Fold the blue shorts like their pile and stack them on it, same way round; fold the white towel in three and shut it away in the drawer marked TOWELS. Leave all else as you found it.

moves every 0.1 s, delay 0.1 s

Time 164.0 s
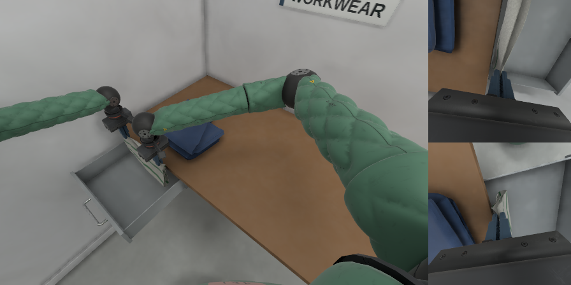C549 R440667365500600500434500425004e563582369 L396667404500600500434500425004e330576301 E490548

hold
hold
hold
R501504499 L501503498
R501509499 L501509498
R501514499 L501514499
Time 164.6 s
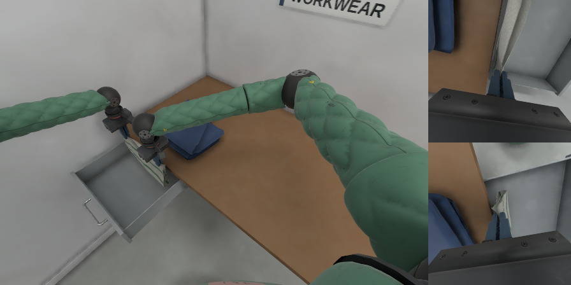C549 R440669365500600500434500425004e563583369 L396669404500600500434500425004e330577301 E490548

R500516498 L501516499
R499515496 L499515496
R497512494501500499500 L496511494501500499500
R494510491502500498500 L494509491502500499500e499507496
R492510489503500498500 L492510489503500498500e497505494
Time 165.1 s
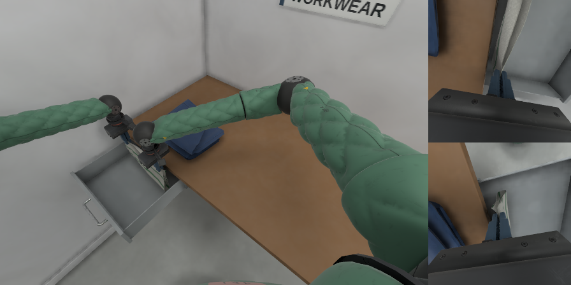C549 R438677363502600501434502425004e559587367 L394677402501600501434502425004e329580299 E490548

R491511487503500499500 L491511487e496506492
R490513486502500499500 L490513486502500498500
R489515485502500498500 L489514485503500498500
R487516483503500498500 L487515483503500498500
R487516483503500498500 L487515483502500498500
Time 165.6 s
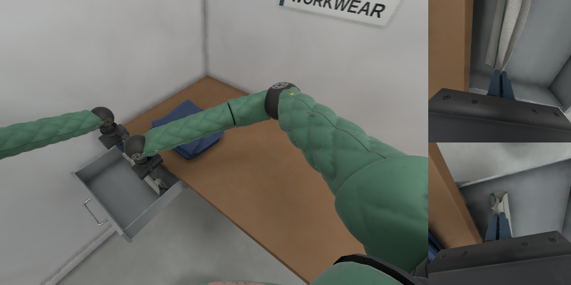C549 R432685356505600506434508425004e549592366 L388685395505600506434508425004e324583290 E490548

R487516483503500498500 L487516483502500498500
R488516484502500498500 L488517484503500498500
R489516484502500498500 L488516484503500498500
R489516485503500498500 L490516485503500498500
R489517485503500498500 L489517485503500498500
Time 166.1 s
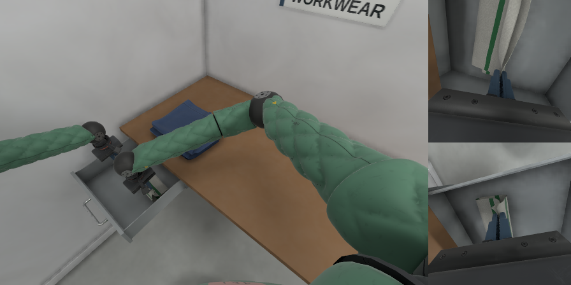C549 R425695348509599510435514425004e538598364 L381695387509599510435514425004e320586281 E490548

R489517486503500498500 L490516486502500498500
R490516486 L490515486502500498500
R491514487502500499500 L491514487502500498500e499505495
R493512489502500499500 L492513488502500499500e499504495
R493511489502500499500 L493510491502500499500
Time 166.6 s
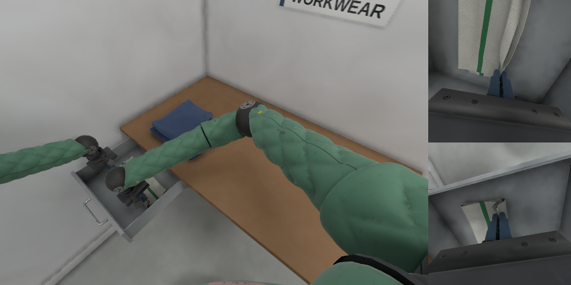C549 R420704342512598514435519426004e528604360 L375703381512598514435519426004e317588274 E490548

R494511491502500499500 L494510490
R494508493 L495507492501500499500
R497505495 L496505494
R499501497 L499502497
L501500498
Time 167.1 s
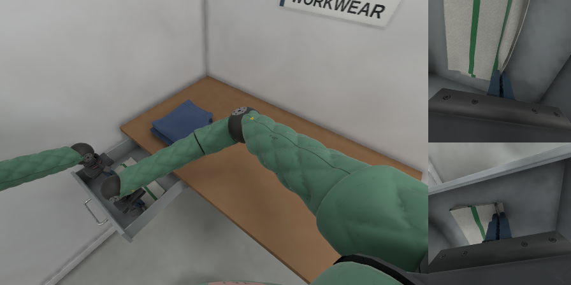C549 R417708339514598516435521426004e524606358 L373707378514598516436521426004e316589271 E490548

R501499499 L501500499
hold
hold
hold
hold
R500498499499500500512 L501499499499500501512
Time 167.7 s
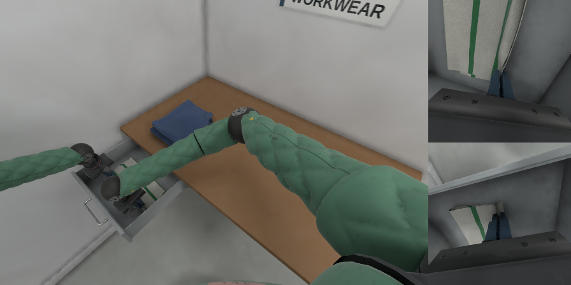C549 R417708339513598516435521426004e524607358 L372708378514598516436521426004e316589271 E490548

R500498499499500501516 L501499498499500502516
R500498498498500502500 L500499498498500502500
R500498497497500503500 L500498498497500503500
R499498497496500503500 L499496497496500504500
R498497496496500504500 L498497495496500504500
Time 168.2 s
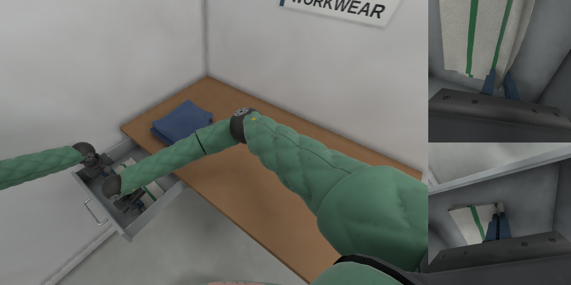C549 R416708338510599511435515426004e526608358 L372707377510599511435515426020e317589273 E490548

R496497494496500504500 L496497494496500504500
R496498493496500504500 L496497494495500504500
R496498493496500504500 L496497494495500504500
R497499494496500504500 L497498495496500503500
R497501496496500503500 L497501495496500503500
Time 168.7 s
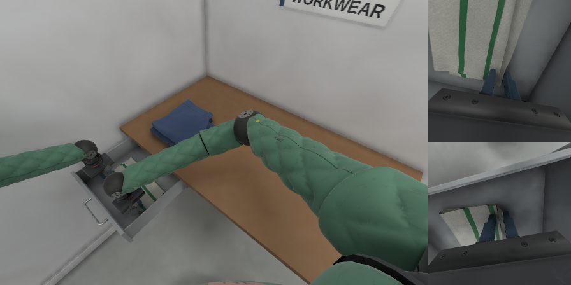C549 R414707335503600504434505425020e529610357 L369707374503600504434505425020e317588275 E490548

R498504497496500503500 L498504496496500503500
hold
R501499499499500501503 L501498499499500501503
R501491499e496496501 L501491499
R502485499500500500503 L502484499500500500504
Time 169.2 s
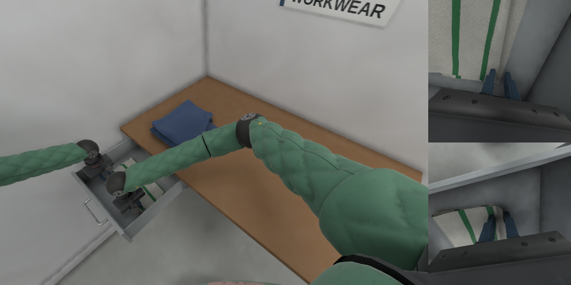C549 R413708334500600500434500425023e530611357 L368708373500600500434500425023e318588276 E490548

R502475500 L502475500
R502469501 L502469500
R501464501 L501464501
R501466499500500500505 L501465500500500501505e497487501
R501466500 L502464500e497486501
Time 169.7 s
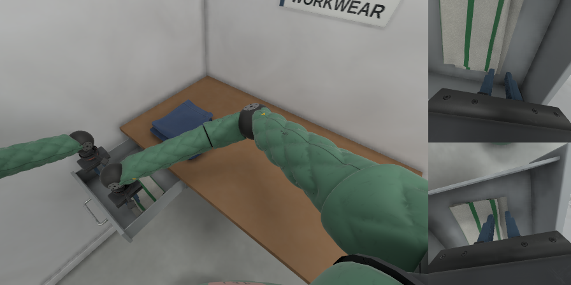C549 R413692335500600500434500425029e532603361 L369692374500600500434500425029e315581273 E490548

R501468500 L501464500500500500500e497489499
R501468499 L501464499e497490498
R501468499500500500505 L501465499500500500505e497490498
R501470499 L501470499e498492499
R502472500500500500505 L501478498e499495500
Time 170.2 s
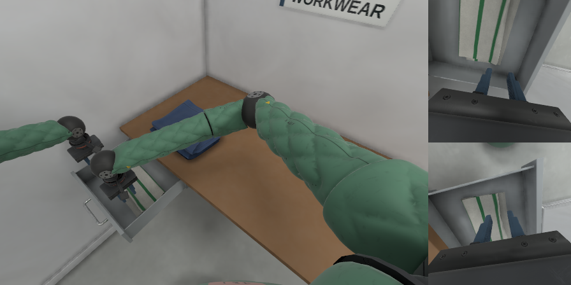C549 R413676335500600500434500425034e534595364 L369675374500600500434500425034e312574270 E490548

R506475498 L501486494501500499500
R512476498500499500506 L499491488502500498500
R522478497500497500500 L498494479504500497500
R531479497500496500505 L497495471505500495500
R539481496500495500500 L496495464507500494500
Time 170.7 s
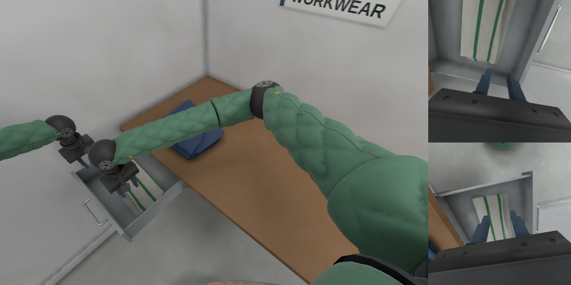C549 R420665334500600500436500423050e539589367 L368671367504600505434506425034e309572263 E490548

R543482496500495499505 L495496461508500494500
R548483496500495499500e539485506 L495497458508500493500
R548485496500495500505 L496497461508500493500
R548487497499494500500 L497497465508500493500
R546489497499494499504 L498498470507500493500
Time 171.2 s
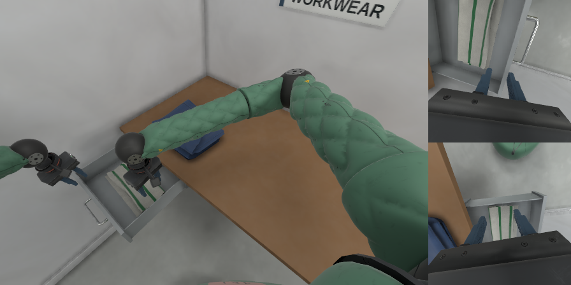C549 R446656332499600500445500417060e564581370 L365669346517597520436526427034e301566232 E490548

R546490498500495499500 L499501475507500494500
R547491498500496499503 L500506479507500494500
R549492499500496500500e545489494 L501512481507501494500
R552492499500495500503e550487492 L500518481507500494500
R555492499500495500500e553488488 L501522481507500494500
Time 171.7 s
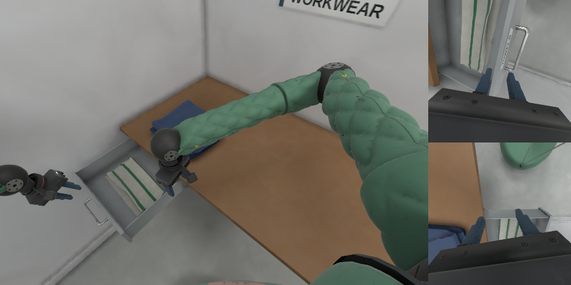C549 R468652332500600501452500413070e584576368 L364673336527591530439540431034e300563220 E490548

R556493500499495499504e555489485 L501524482507500494500
R554493501499495499500e554487483 L501525484507500494500
R549495500500495500503 L501525486506500495500
R543496500500496500500 L501524487505500496500
R537496500500497499503 L501521489504500496500
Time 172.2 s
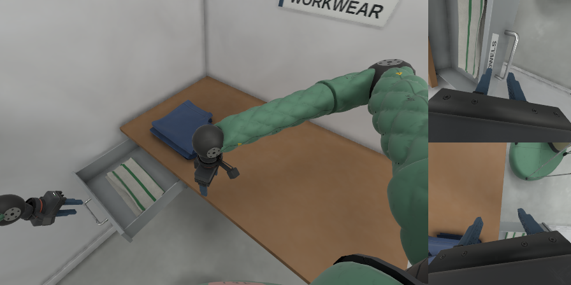C549 R497649331500600500460500408077e618569357 L363688327537583541445555437034e299564215 E490548

R526496500500498499500 L501514493503500498500
R517497499 L501509495502500499500
R509498499500499500500 L502503497
L501500499
hold
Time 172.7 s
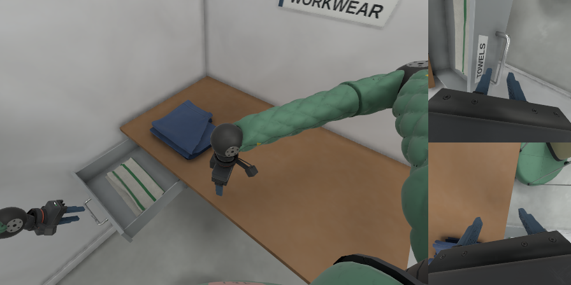C549 R505648331500600500463500407080e626568352 L363693325539581544446559439034e299566215 E490548

hold
hold
hold
L503504501
L505510503
L507516505
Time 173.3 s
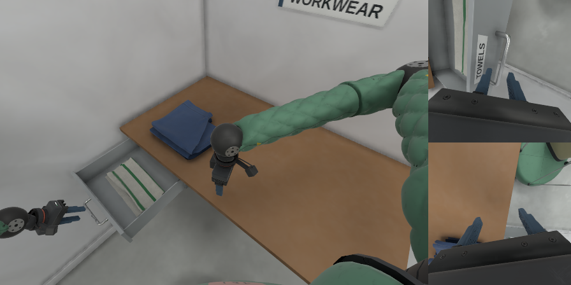C549 R505648331500600500463500407080e626568352 L363695326539581544446559439034e299566216 E490548

L508518507
L509517508e502515523
L508514507e502512522
R501499499 L507511507
L507510506
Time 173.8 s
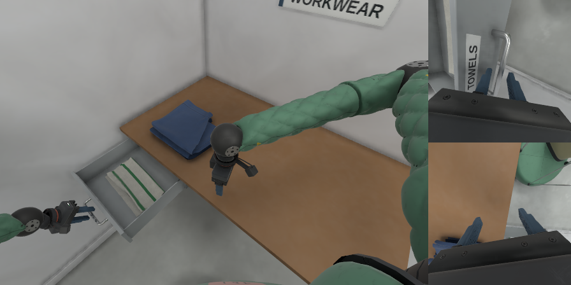C549 R505648331500600500463500407080e626568352 L367705330539581544446559439034e301573226 E490548

L507509505
L505505503
hold
L502499499
hold
L502499499500500500495
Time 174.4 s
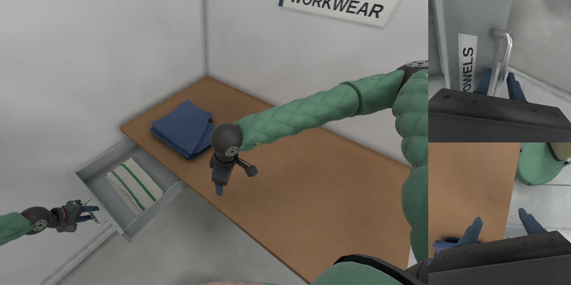C549 R504648331500600500463500407080e626568352 L369708332539581544446558439034e301576228 E490548

hold
L502498500501500500495
L501498499501500500495
hold
L502498499500500500495
